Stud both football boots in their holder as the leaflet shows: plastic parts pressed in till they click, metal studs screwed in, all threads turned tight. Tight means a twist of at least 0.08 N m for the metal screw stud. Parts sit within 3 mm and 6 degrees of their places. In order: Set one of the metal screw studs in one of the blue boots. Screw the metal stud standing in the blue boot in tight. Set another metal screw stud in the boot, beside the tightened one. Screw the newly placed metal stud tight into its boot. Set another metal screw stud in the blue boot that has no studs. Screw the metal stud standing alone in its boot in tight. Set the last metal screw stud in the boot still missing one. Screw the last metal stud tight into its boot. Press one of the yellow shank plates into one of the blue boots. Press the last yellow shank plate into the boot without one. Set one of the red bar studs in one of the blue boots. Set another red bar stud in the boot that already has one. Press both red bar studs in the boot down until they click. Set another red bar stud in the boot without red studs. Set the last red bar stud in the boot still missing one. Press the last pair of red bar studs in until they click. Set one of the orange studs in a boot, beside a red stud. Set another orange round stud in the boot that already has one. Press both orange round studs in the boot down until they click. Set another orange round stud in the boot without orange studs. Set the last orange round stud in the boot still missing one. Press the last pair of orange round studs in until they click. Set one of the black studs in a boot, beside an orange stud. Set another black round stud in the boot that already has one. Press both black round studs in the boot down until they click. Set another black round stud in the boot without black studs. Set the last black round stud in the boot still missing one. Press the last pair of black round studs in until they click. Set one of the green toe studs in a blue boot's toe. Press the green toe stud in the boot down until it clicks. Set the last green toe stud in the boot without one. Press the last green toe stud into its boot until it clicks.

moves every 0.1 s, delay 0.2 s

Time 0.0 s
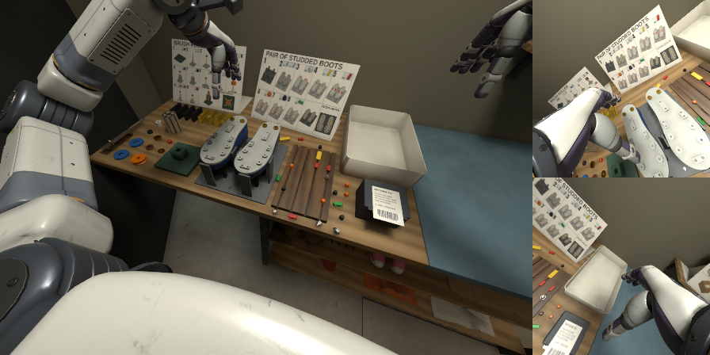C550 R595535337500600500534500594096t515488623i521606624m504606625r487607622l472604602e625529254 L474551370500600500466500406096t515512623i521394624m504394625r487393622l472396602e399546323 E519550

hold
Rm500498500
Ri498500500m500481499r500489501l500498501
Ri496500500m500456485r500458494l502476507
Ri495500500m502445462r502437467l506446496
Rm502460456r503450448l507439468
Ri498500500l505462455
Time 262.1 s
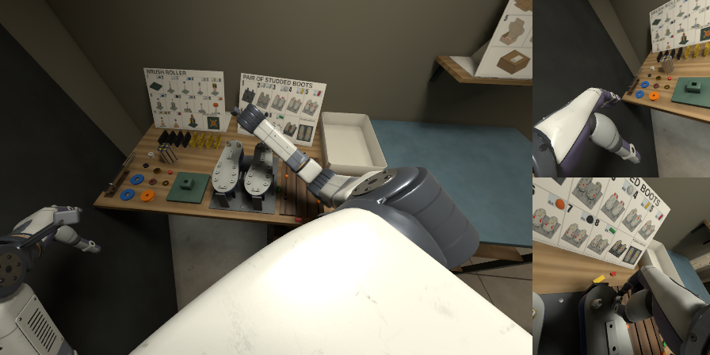C554 R502635388501600499566500575004t515533624i516560626m507545563r490543556l478541551e546617322 L389605286496598520568518429096t515512623i521394624m504394625r487393622l472396602e412626206 E460554

R500499500500478500500i500503500
R500499500500457500500
R501499500500443500500i500502500m500500502r500500501l500499501e561487495
R501499500500440501500r500498503l501498503
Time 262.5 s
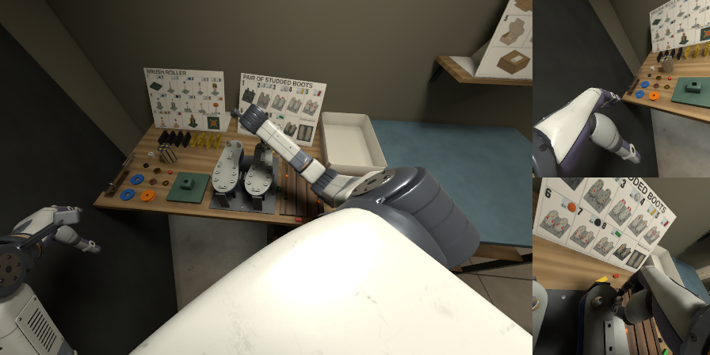C554 R502635388501600499552500585009t515530624i515563626m507545563r491542556l478541551e549617322 L389605286496598520568518429096t515512623i521394624m504394625r487393622l472396602e412626206 E460554

R500500500500439501500m500499507r500499506l500498505
R499500499499439501500t500499500m500499504
R499499500499439501500m499500507r500500503l500500502
R500499500499440502500m499500505r500500502l500501503
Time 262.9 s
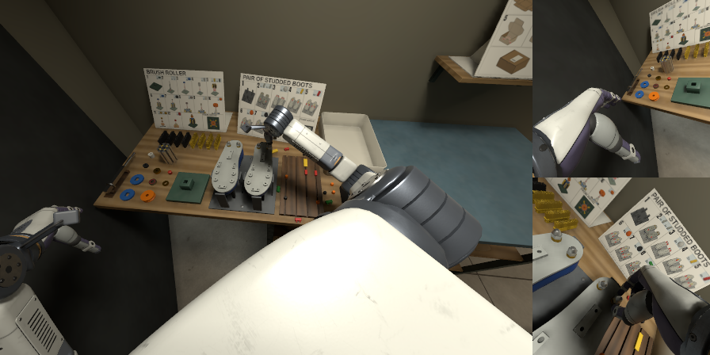C554 R502635389502600499475501597010t515529624i515565626m507544567r491540561l478539555e571611320 L389605286496598520568518429096t515512623i521394624m504394625r487393622l472396602e412626206 E460554

R500499501500442502500m500500505r500500502e519466516
R499499501500444502500m500500502l500500502e509463522
R500499501499446502500m500500501r499500502l500500501
R501499502499446502500m500500501
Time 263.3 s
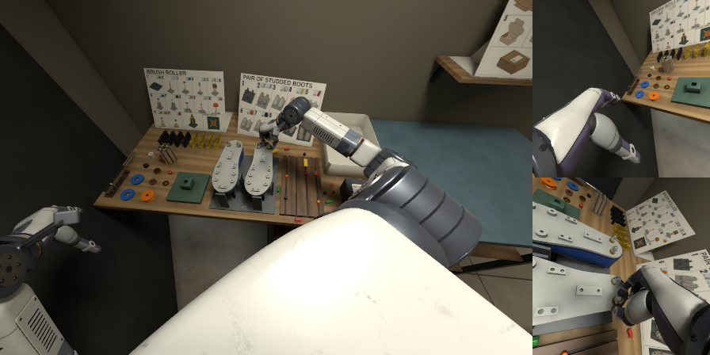C554 R502635388502600500414502550011t515528624i515565626m506543573r491540564l478540558e584598324 L389605286496598520568518429096t515512623i521394624m504394625r487393622l472396602e412626207 E460554

R500500500499444502500r500500502l501500501
R499499500499442501500
R499499500499441500500
R499499500499440500500
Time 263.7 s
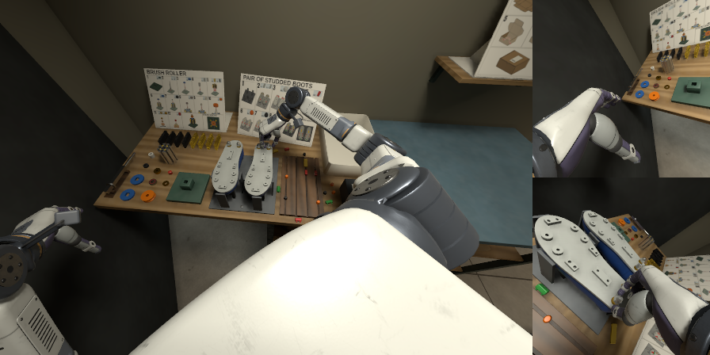C554 R502635388501600500402501479011t515528624i515565626m506543574r490540566l479540559e577592333 L389605286496598520568518429096t515512623i521394624m504394625r487393622l472396602e412626206 E460554

R499499500499454500500l500499500
R499499500499475499500
R501499500500493499500
hold
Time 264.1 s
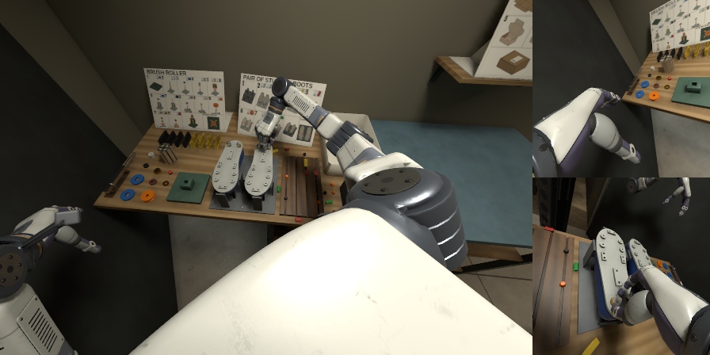C554 R502635388500600500440500420011t515528624i515565626m506543574r490540566l479539559e557589343 L389606286496598520568518429096t515512623i521394624m504394625r487393622l472396602e412626206 E460554

R501500500
Rt500504501i501494500
R499501500
R500502500t500505500i501494500
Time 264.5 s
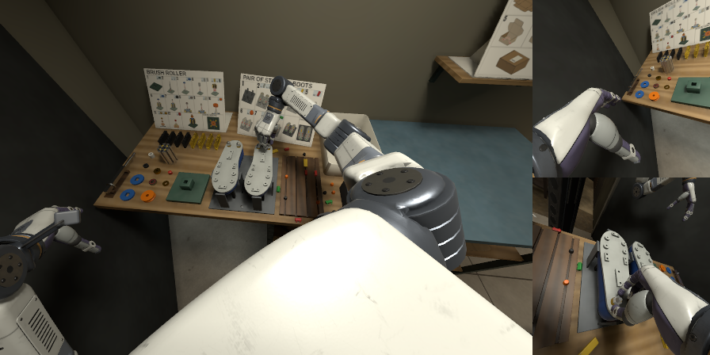C554 R502635388500600500440500420011t515528624i515565626m506543574r490540566l479539559e556589343 L389605286496598520568518429096t515512623i521394624m504394625r487393622l472396602e412626206 E460554

Rt500506500i500497500
R501502500500505500500t500505498i500495498r500500499
R501502500500524500500t501509497i501491497m500500498r500500498l500501499
R500502500500545500500t501513495i502487495m500500497r500500497l501500497
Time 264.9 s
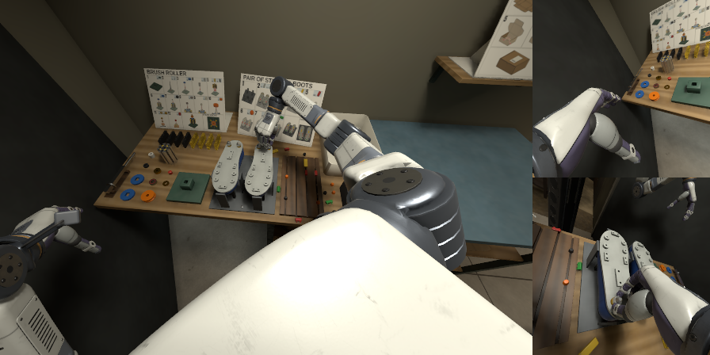C554 R502635389500600500440500420005t515532625i516560626m506543574r490540566l479539559e556589343 L389605286496598520568518429096t515512623i521394624m504394625r487393622l472396602e412626206 E460554

R501501500500557500500i502489496m500500497r500500497l501500497e555507475
R501501500501560500500m500500497r500500497l501500497
R501500500501558500500t503512497m500500497r500500497
R500500500501556500500m500500497r500500497l500500498
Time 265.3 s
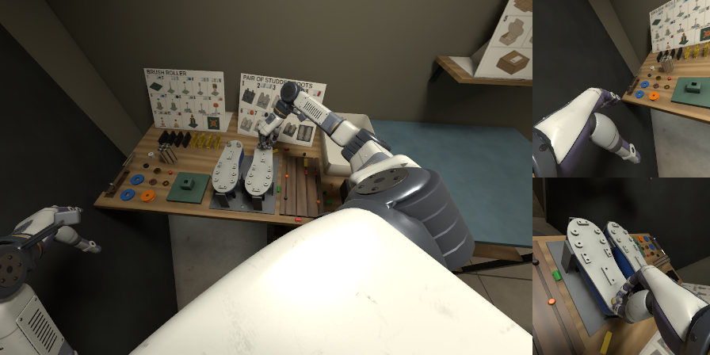C554 R502636389501600500406501467003t514533624i516558625m507544571r490540563l479539556e569592337 L389605286496598520568518429096t515512623i521394624m504394625r487393622l472396602e412626206 E460554

R499501500500556501500e526509476
R498501499501556501500m500500497r500500497l500500498e505535470
R500501499501558501500e490546470
R500500500501558500500
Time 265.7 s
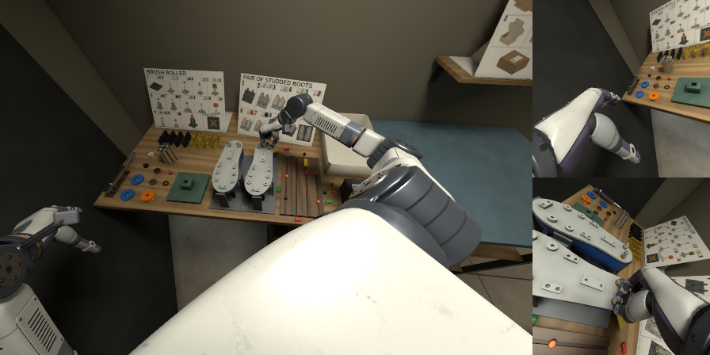C554 R502636389501600499409501540003t513533624i517558625m507544568r491540560l479539554e585591328 L389605286496598520568518429096t515512623i521394624m504394625r487393622l472396602e412626206 E460554

R500500500501559500500t505512497m500500497r499501498l500501499
R500500500501560499500
R500500500501560499500
R499500500500561499500m500501498r500502499l500501499
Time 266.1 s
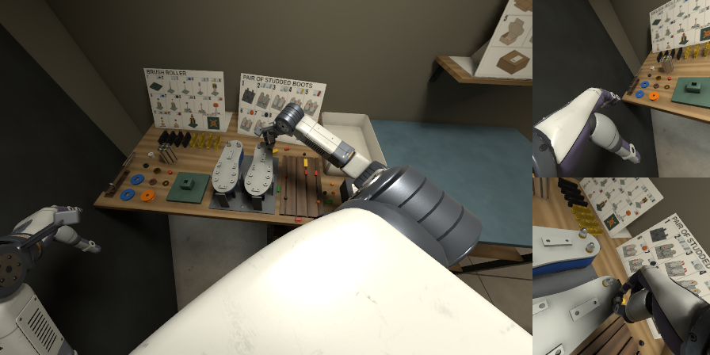C554 R502636389500600499463500593003t514533624i517558625m507544565r490540557l479540552e579606320 L389605286496598520568518429096t515512623i521394624m504394625r487393622l472396602e412626207 E460554

R499500500500561499500
R499500500501560499500
R499500499501544499500
R499500499500524499500
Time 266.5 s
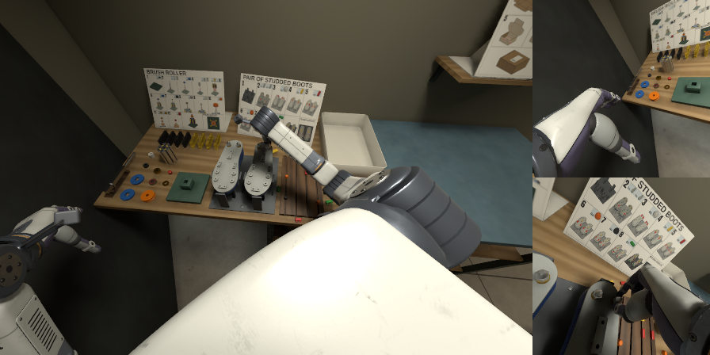C554 R503636389499600499541501591004t514533624i517558625m507545562r490542556l478541551e558617320 L389605286496598520568518429096t515512623i521394624m504394625r487393622l472396602e412626207 E460554

hold
R500500500500501499500
hold
hold
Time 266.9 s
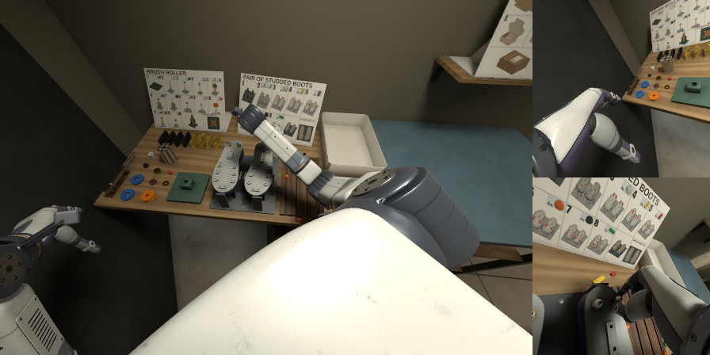C554 R502636388500600500567500574003t515534624i516559625m507545562r490542556l478541551e546618321 L389605286496598520568518429096t515512623i521394624m504394625r487393622l472396602e412626206 E460554

Rt503507498i501493498
Rt501502500i500498500
R500499500t500498500i500501500
R500499500500496500500t500496500i500503500
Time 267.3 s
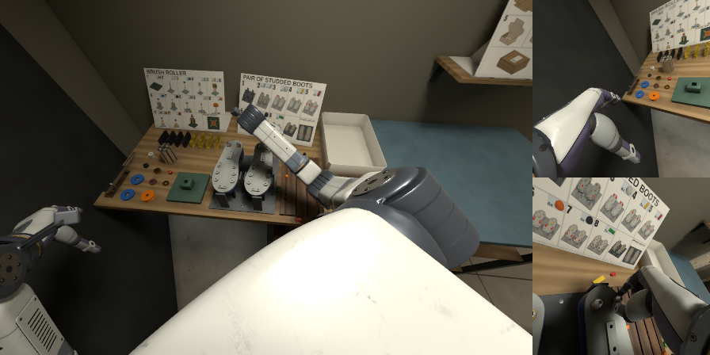C554 R502636388500600500567500574004t515533624i517559626m507545562r490542556l478541551e546618321 L389605286496598520568518429096t515512623i521394624m504394625r487393622l472396602e412626206 E460554

R500499500500478500500t500496500i500504500
R500500500499457500500i500503500
R501499500499443500500t500498500m500499502r500499502l500500502e561488495
R501499500500439500500i499501500m500499506r500500504l500499503
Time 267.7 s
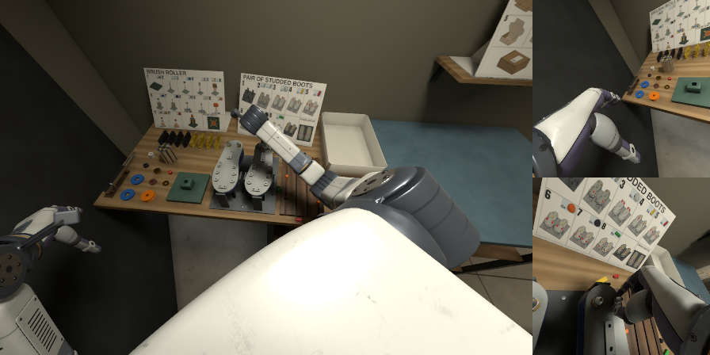C554 R502635388501600500553500585010t515529625i516563626m507545562r490542556l478541551e549618320 L389605286496598520568518429096t515512623i521394624m504394625r487393622l472396602e412626206 E460554

R501499500500439501500m500500507r500499503
R499500500500440501500m500502505r500499506l501499505
R499499500499439501500m500500505l501499504
R499500500499440501500m500499504r500499505l501499504
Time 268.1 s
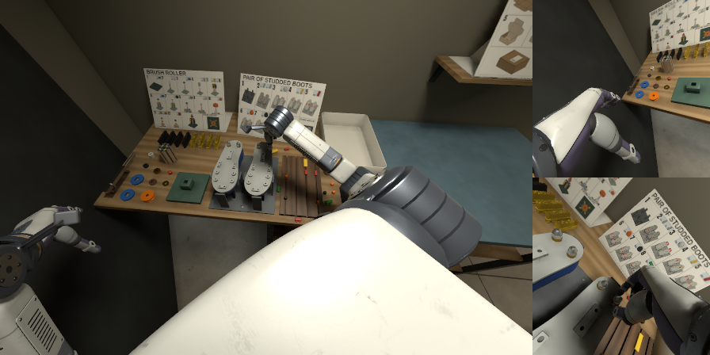C554 R502636389502600499475501597011t515528625i516565626m507544568r490541560l478540554e570612319 L389605286496598520568518429096t515512623i521394624m504394625r487393622l472396602e412626206 E460554

R500499501499441502500m499499504r500500502l500500502
R500499500500443502500r500500502e508467522
R500498501500444502500l500500501e496471526
R501499502499444501500
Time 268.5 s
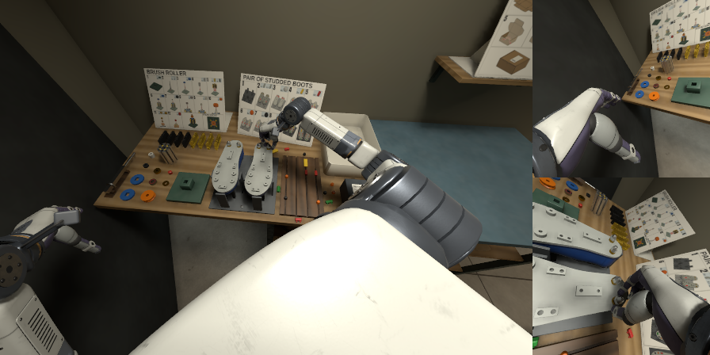C554 R502636388502600499413502550011t515528625i516565626m506544573r490540565l479539559e583599323 L389605286496598520568518429096t515512623i521394624m504394625r487393622l472396602e412626206 E460554

R500499501499442501500
R499500500499441501500
R499499500499440501500
R499499500499440500500
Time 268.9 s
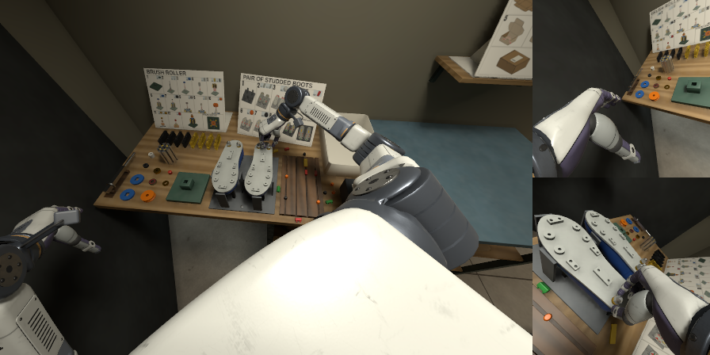C554 R502635389501600501403501476011t515528625i516565626m506544574r490540566l479539560e577592333 L389605286496598520568518429096t515512623i521394624m504394625r487393622l472396602e412626206 E460554

R499498499499455500500
R499499499499477499500
hold
hold
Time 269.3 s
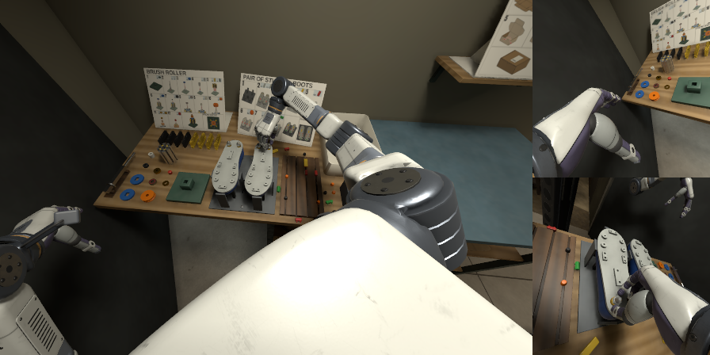C554 R502635388500600500440500420011t515528625i516565626m506544574r490540566l479539560e558590343 L389605286496598520568518429096t515512623i521394624m504394625r487393622l472396602e412626206 E460554

hold
Rt500506500i500493500
R500501501
Rt500506500i500493500
